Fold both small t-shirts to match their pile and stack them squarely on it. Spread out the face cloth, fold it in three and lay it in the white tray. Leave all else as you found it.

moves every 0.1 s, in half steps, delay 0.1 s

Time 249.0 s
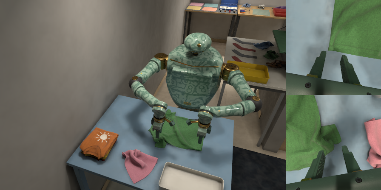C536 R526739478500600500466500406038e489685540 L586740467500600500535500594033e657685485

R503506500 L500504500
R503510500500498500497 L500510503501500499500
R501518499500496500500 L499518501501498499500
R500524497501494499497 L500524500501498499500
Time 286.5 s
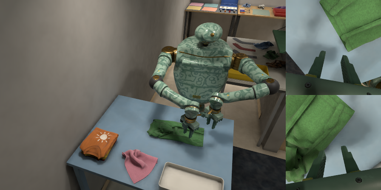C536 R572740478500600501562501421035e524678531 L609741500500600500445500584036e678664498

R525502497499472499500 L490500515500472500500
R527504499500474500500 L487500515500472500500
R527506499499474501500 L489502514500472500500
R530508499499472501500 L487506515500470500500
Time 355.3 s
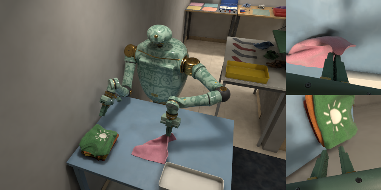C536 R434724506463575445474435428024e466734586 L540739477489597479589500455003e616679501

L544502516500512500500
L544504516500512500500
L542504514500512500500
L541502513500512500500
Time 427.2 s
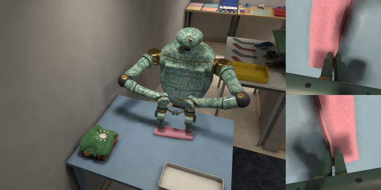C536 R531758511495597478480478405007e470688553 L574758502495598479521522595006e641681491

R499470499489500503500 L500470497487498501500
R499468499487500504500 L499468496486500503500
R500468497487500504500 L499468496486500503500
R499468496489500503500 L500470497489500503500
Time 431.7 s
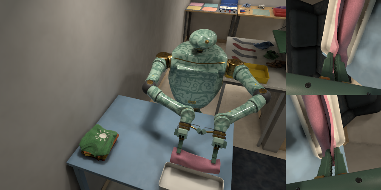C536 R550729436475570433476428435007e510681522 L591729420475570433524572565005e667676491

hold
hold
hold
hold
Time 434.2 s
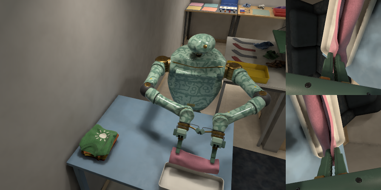C536 R549729436475570433476428435007e508684520 L590729421476569432524572565005e668679489

R496500493 L499500490
R494502483 L497502483499500501500
R493504476497500500500 L496502476
R493504470 L495504469
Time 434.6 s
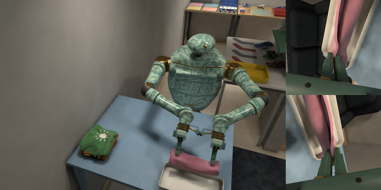C536 R548730432476569432476428435007e510685520 L589730417475569432524572565005e666680489

R490506467497498500500 L493506465497500500500
R490506465497498500500 L492506463
R489506463 L493506462496500501500
R490508465497498500500 L493508465
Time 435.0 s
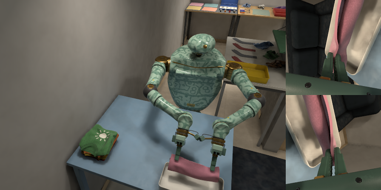C536 R546731425476569431476427436007e513686519 L588731410475569432524573564005e662682488

R490508467494498500500 L493510467
R490508473 L495508472497498500500
R492508480 L496508479
R494508486497500500500 L496510484
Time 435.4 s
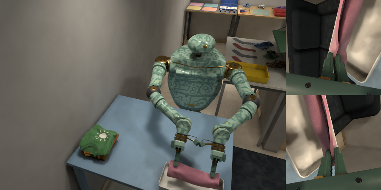C536 R545734417477567430477426437007e519688517 L586734402475568431524574563005e654685488

R494512489 L499512487496500501500
R493516490497498500500 L497514489
R494516491 L499516490
R496518493 L497518491
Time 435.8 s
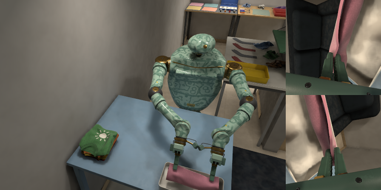C536 R544737415478566428477425438007e520690517 L585737400474566430523575562005e651687488

R496518493 L499520493
R497520494499500501500 L500520494
R497520497 L500520494
R496520499497500500500 L499520496497498500500
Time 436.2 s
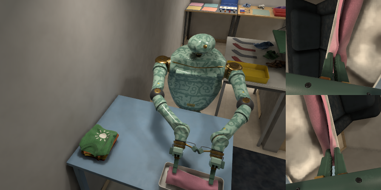C536 R543742413479566428477425438007e523692517 L585742398474566430523575562005e648690489

R497520500 L501518499
R499520501500500500500 L501518501500500500500
R500518506503500500500 L503520503
R500518508504500499500 L504520507503498500500
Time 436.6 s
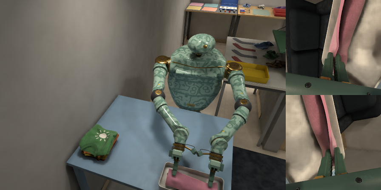C536 R543747413479566428477425438007e525696518 L584747398474566430523575562005e646693489

R500520508504500499500 L504518510504498499500
R501518510504500499500 L504516510506500497500
R503516511506502500500 L506516509506500497500
R501514510506502500500 L506516509506500497500
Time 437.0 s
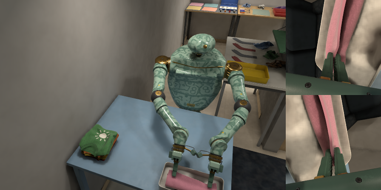C536 R544751415480569430476427436007e525697518 L585751399475569432524573565005e646694489

R503514509504500499500 L506514509506500497500
R504512510506500497500 L504512510506498497500
R503510511506500497500 L504510510
R501510510504500499500 L506508509504500499500
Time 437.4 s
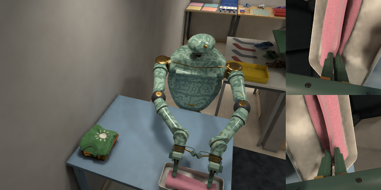C536 R545754417481572433475430433007e526698518 L586754401476572435525570567005e646696490

R503508509504500499500 L504508507506500497500
R501506507504500499500 L503506506
R500504506 L503504506501498499500
hold
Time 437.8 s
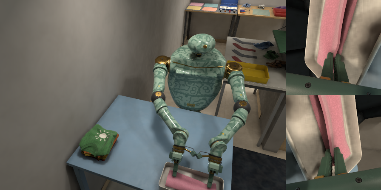C536 R545756418482574435474433431007e525699518 L586756403477574437526568569005e646696490

R499500501501502501500
hold
hold
R500500503501500499500 L501500501501500499500
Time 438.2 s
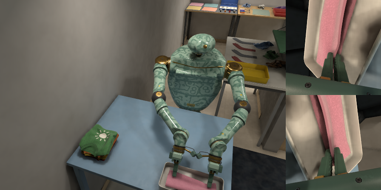C536 R545756418482574435474433431007e526699518 L586756403477574437526567569005e646696490

R500500506 L503502503504500499500
R501502507503500500500 L503502506
R501504507504500499500 L504504507504500499500
R501504507504500499500 L506504506e500494497
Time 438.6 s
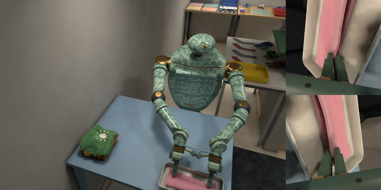C536 R545756419483575437474434429007e525699518 L587757404477576439526566571004e646696490

R500504506 L503504503503498497500
L503500503
hold
hold
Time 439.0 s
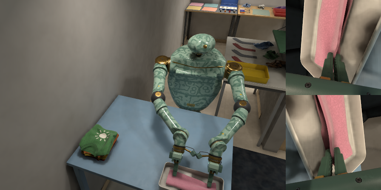C536 R546757420483576437474435429007e525699518 L587757404478576439526565572004e646695490

hold
R497498500501500499505 L500498497500500500510
R497496497500500500513 L500496497500500500515
R499494496 L497496497
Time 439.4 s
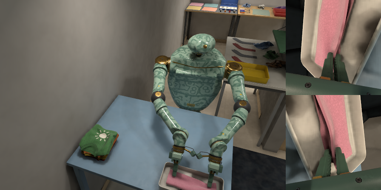C536 R545757419483576438474435428020e525699518 L587757404478576439526565572019e646695490

R500492494500500500506 L497494494500500500507
R499492496 L497492494
R500492497 L497492497
L499492499500500500497
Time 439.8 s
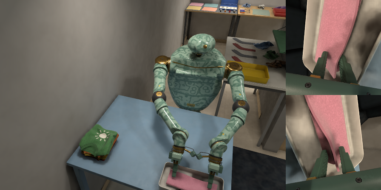C536 R545756418483576438474436428026e527698518 L586756403478577440527564572026e644695490

R500494503503500500500 L500492503503500500500
R501494507 L501494507
R503494509503500500500 L504494510501500499500
R504494510504500499500e492488497 L506494511503500497500
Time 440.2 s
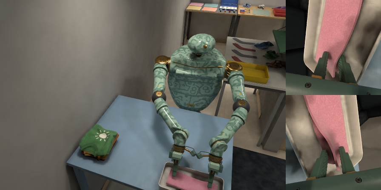C536 R545755419483577439474437427026e526698518 L587755403478577441527563573023e644695490

R506492511e489488497 L506494511506500497500
R506492514504500499500 L504494513506500497503
R506494514506502497500 L503492514504500499500
R504492513 L504492513503500500500
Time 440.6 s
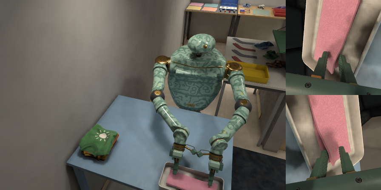C536 R546754421484579441473439425026e524696518 L587754406479580443528560575026e646693489

R503490511504500499500 L506490511503500500500
R506486511 L504486513504500499500
R506482511 L504480513
R504474513501500499500 L506474511
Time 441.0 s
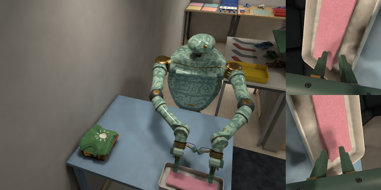C536 R547751424485581443472441424026e522695518 L588751408480581445528558576026e650691489

R506468514 L504468513501500499500
R506464514503500500500 L504464516
R504462513503500500500 L506462514503500500500
R506462511 L506462511503500500500
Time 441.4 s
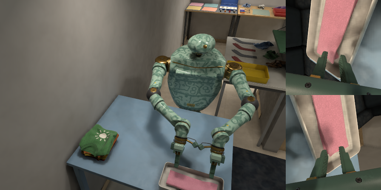C536 R548743427485582445472443423026e517691518 L590743411480582446528557577026e655686488

R504464513501500499500 L504464513
R503466511 L503466511e513474499
R504470510501500499500 L503470509501500499500
R503478506 L503478506
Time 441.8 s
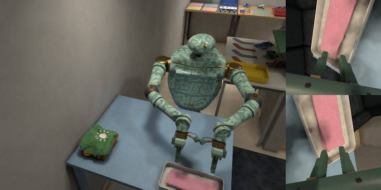C536 R549737429486582445471443423026e515688518 L590737413480582447528557577026e657682488

R501486504 L500486506
L500492503
hold
hold
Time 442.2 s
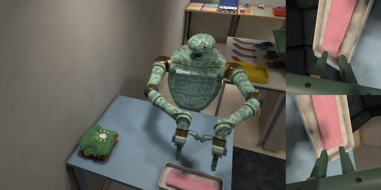C536 R549734430486583445471444422026e514686518 L591734414481583447529556578026e658680488

R501498501
L500498503
R500496506 L501496507
R498494513501500501504 L504494510501500501503
R496492521 L507492518503500500500
R496488530503498500507 L511488528503498500506
